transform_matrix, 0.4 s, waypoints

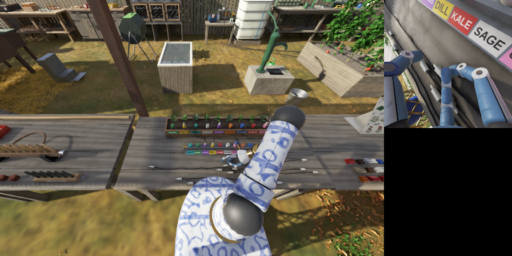R 375 -93 15, -1 70 -71, 3 -71 -70, 30, tips 0 -56 146, 5 6 142, 2 -5 134. Base. Head 0 51. Camera 16 151 826, 63 0 -78, 0 -100 0
matrix: 1.000 0.027 -0.013 0.375 0.029 -0.713 0.701 -0.093 0.010 -0.701 -0.714 0.015; gripper: 0.030; thumb: 0.000 -0.056 0.146; index: 0.005 0.006 0.142; middle: 0.002 -0.005 0.134
base: 0.000 0.000 0.000
head: -0.005 0.893

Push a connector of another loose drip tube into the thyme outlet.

matrix: 1.000 0.027 -0.013 0.375 0.029 -0.713 0.700 -0.092 0.010 -0.701 -0.714 0.015; gripper: 0.053; thumb: 0.000 -0.067 0.147; index: 0.016 0.009 0.146; middle: -0.016 0.009 0.146
head: -0.004 0.893
